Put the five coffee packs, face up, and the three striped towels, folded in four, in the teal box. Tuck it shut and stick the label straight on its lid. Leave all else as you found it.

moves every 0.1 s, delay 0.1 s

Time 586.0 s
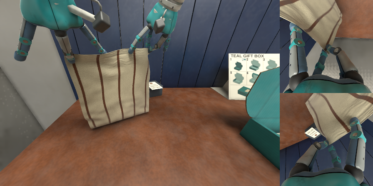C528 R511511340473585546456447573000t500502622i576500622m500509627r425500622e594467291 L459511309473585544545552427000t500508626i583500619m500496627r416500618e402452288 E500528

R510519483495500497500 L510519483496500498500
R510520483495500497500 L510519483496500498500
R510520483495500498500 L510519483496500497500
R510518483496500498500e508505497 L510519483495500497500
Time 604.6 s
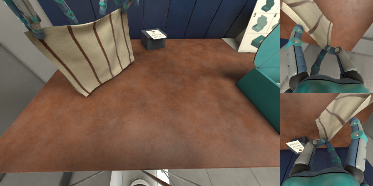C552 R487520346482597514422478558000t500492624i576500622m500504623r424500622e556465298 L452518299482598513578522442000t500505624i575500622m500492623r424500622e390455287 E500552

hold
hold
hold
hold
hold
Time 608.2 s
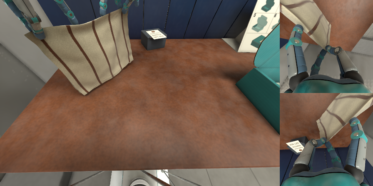C552 R487520346482597514422478558000t500491625i576500622m500503623r424500622e556465298 L452518299482598513578522442000t500505624i575500622m500492623r424500622e390455287 E500552

R506504495 L505504495
R509507493 L509507493
R511509492e515504502 L511509491
R512512490e519504501 L513511490
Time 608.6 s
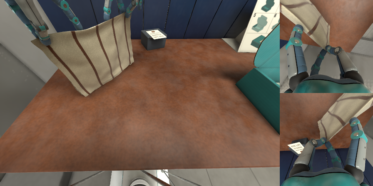C552 R490523343482597514422478558000t500491625i576500622m500503623r424500622e562467298 L455522296482598513578522442000t500505624i575500622m500492623r424500622e393457289 E500552

R514514488499500500500e519507501 L514513489
R515515488e520507500 L514515488
R514515489 L514515489
R514517489 L513516489
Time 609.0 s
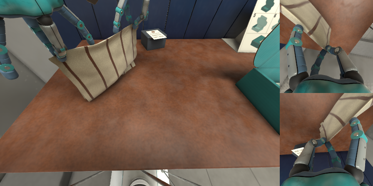C552 R496530338482598513422478559000t500491625i576500622m500504623r424500622e570470298 L461529292482598513578522441000t500505624i575500622m500492623r424500622e400463293 E500552

R513515489 L513516490
R513515489 L513516490501500500500
R513516490 L513516489
R513517490 L513516489
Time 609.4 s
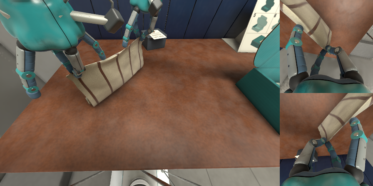C552 R502538334482598513422478559000t500492624i576500622m500503623r424500622e577474298 L467536288482597514578523442000t500505624i575500622m500492623r424500622e407469296 E500552

R513516489 L513516490
R513516490 L512516490
R513517490 L512516490
R513516490 L513517490
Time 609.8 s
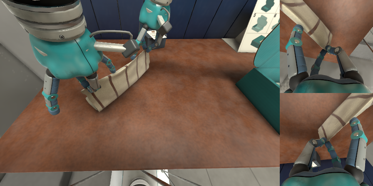C552 R508546330482597513422478559000t500492624i576500622m500503623r424500622e584478296 L473544283482597513578523442000t500505624i575500622m500492623r424500622e415476297 E500552

R513516489 L513516490
R513516489 L513516489
R513516489 L513516489
R514515490 L514515489
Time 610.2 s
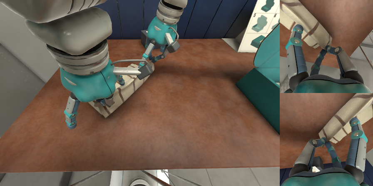C552 R513554325482597513422478558000t500492624i576500622m500503623r424500622e589482294 L479552279482597513578522442000t500505624i575500622m500492623r424500622e422483297 E500552

R514515489 L514515489
R514514488 L514514488
R515514488 L515514488
R516513488e514504494 L515513488
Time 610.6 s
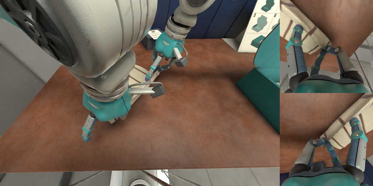C552 R520561321482597513422478558000t500492624i576500622m500503623r424500622e595486291 L485559274482597513578522442000t500505624i575500622m500492623r424500622e430489295 E500552

R516512488e514503494 L515512488
R516511487e514504493 L516511488
R516510487 L517511487
R517509487499500500500 L517509486
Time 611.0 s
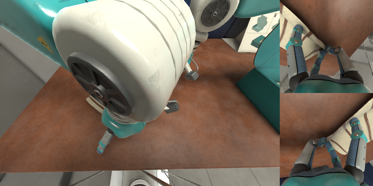C552 R527566315482597514422477558000t500492624i576500622m500503623r424500622e602487288 L492565269482597513578522442000t500505624i575500622m500492623r424500622e439495293 E500552

R517509486499500499500 L517508486499500499500
R515507488 L515507488
R513505490 L513505490
R510503492499500499500 L510503492
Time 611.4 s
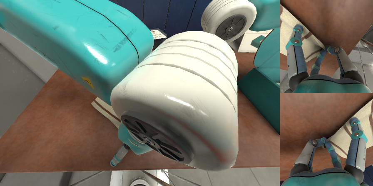C552 R534570310483598513422479559000t500492624i576500622m500503623r424500622e608489285 L499568264483598512578521442000t500505624i575500622m500492623r424500622e446499290 E500552

R507502494 L507502494500500499500
R503501497
hold
R501499499
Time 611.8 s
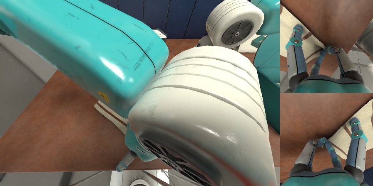C552 R536571309484598512422480559000t500492624i576500622m500503623r424500622e609489284 L501569262483598512579521442000t500505624i575500622m500492623r424500622e447500289 E500552

hold
Rt500518488m500479484 L501499499m500523484
R501498499499500499500t500510493i505500498m500489491r495500498 L502499498499500499500t500492493i505500498m500514490r495500497
R502498498498500497500t500492498i514500492m500510499r488500494 L503499498498500497500t500510499i512500494m500494498r488500493
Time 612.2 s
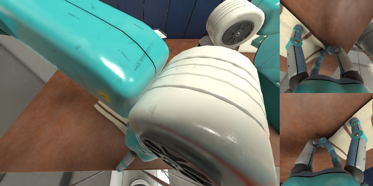C552 R536571309484598511422481559000t500492624i577500621m500504622r423500621e609489284 L501569262484598512579520442000t500506624i576500621m500493623r423500621e447500289 E500552

R503499497498500496500t500482499i516500490m500524501r485500491 L503499497497500496500t500519500i517500489m500480500r485500491
R503499497497500496500t500480500i515500490m500526502r488500492 L502499497497500496500t500524500i514500490m500476501r486500491
R503498497497500497500t500485500i510500493r491500493 L503499497497500497500t500516500i510500492m500482501r490500493
R503498497498500497500t500494500m500509500r493500494 L503499497498500497500t500507500i506500495m500492501r494500495
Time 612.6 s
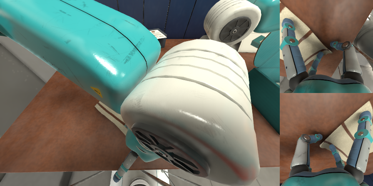C552 R537571308490599507421487559041t500473623i595500610m500527623r408500612e607488285 L503569261490599507580513441041t500528623i593500611m500473623r407500611e445500289 E500552

R503499497498500496500 L503499497498500496500
R503499497497500496500 L503498497497500496500
R503498497497500496500 L503498497497500496500r498500498
R503498497497500496500 L503499497497500496500
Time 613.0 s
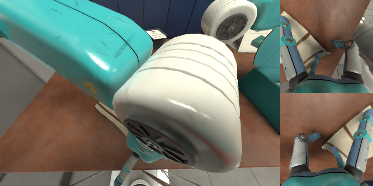C552 R539571306495600503420494560045t500471623i596500609m500529623r404500608e606487286 L504569260495600503580506440045t500529623i596500608m500471623r405500610e443501289 E500552

R503499497497500496500 L503499497497500496500
R503499498498500497500 L503499497498500497500
R502499498
hold
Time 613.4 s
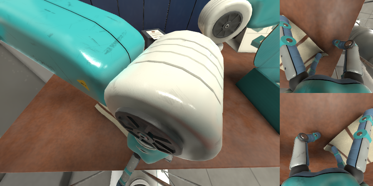C552 R540571306500600500420500560045t500471623i596500609m500529623r404500608e605487287 L505569259500600500580500440045t500529623i596500608m500471623r405500610e441502289 E500552

hold
hold
R499493500499500498500 L500493499499500498500
R498486501497500496500 L499487500497500496500
R497480502496500495500 L497481502496500495500
